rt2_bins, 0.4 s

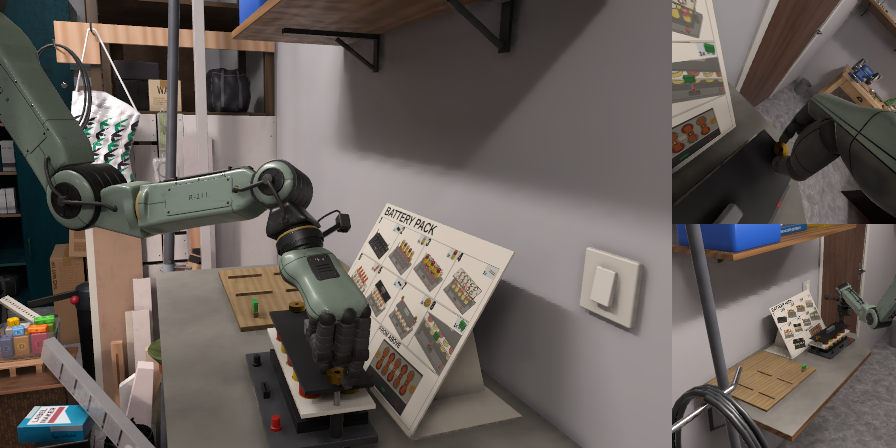R 161 -681 114, 0 0 -100, -47 -88 0, 14, tips 17 33 148, 21 77 150, 8 54 76, -13 52 67. Base. Camera -422 -1006 453, 85 49 -20, 50 -87 2

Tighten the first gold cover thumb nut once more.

0 128 128 128 128 128 128 198 129 121 128 127 136 128 128 128 133 128 127 133 128 128 128
